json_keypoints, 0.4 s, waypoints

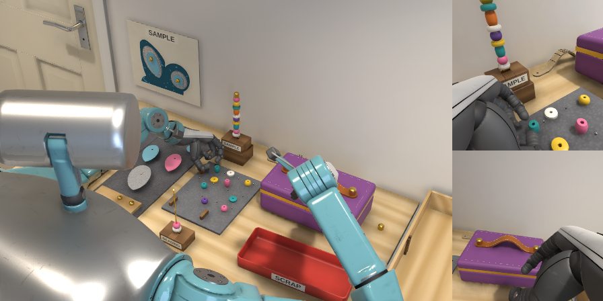R 512 -216 221, 17 47 -87, 94 -34 0, 13, tips 15 27 124, 16 67 126, 6 44 74. L 683 116 27, -10 -53 -84, -98 19 0, 10, tips 18 -29 107, 18 -65 108, 6 -44 74. Base. Camera -341 -551 1026, 68 41 -61, 52 -85 0
{"right": {"points": [491.7, -272.9, 324.8, 496.9, -210.8, 221.0, 528.0, -222.1, 221.0], "thumb": [15.2, 27.2, 124.3], "index": [15.5, 67.0, 125.6], "middle": [6.3, 43.7, 73.9]}, "left": {"points": [694.9, 179.8, 128.3, 668.0, 119.1, 27.3, 697.2, 113.4, 27.3], "thumb": [17.6, -29.3, 106.7], "index": [17.9, -64.5, 107.8], "middle": [6.3, -43.6, 74.0]}, "base": [0.0, 0.0, 0.000]}

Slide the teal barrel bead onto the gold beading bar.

{"right": {"points": [491.7, -272.9, 324.8, 496.9, -210.7, 221.0, 528.1, -222.1, 221.1], "thumb": [15.4, 27.0, 124.3], "index": [15.4, 67.0, 125.6], "middle": [6.2, 43.8, 74.1]}, "left": {"points": [698.9, 165.8, 114.2, 673.2, 108.8, 10.7, 702.3, 103.2, 10.8], "thumb": [17.6, -29.2, 106.7], "middle": [6.3, -43.8, 73.8]}, "base": [0.0, 0.4, 0.000]}
